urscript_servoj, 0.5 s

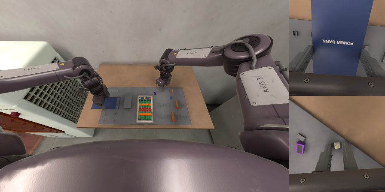R joints 96 15 -128 70 -57 17 -74, 572 -135 24, 0 0 -100, 66 -75 0, 19. L joints 95 57 -111 112 -73 -4 53, 423 250 68, 0 0 -100, 100 -2 0, 87. Torso joints 809. Base. Head 0 58. Camera 126 1 625, 53 0 -85, 0 -100 0
servoj([1.6819, 0.2670, -2.2424, 1.2186, -0.9880, 0.3054, -1.2845]) # right
rq_move(211) # right
servoj([1.6512, 0.9864, -1.9337, 1.9510, -1.2812, -0.0686, 0.9297]) # left
rq_move(52) # left
set_torso([0.809])
set_base([0.000, 0.000, 0.0000])
set_head([-0.0012, 1.0122])

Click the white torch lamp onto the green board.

servoj([1.6829, 0.2683, -2.2419, 1.2213, -0.9871, 0.3025, -1.2833]) # right
rq_move(255) # right
rq_move(61) # left
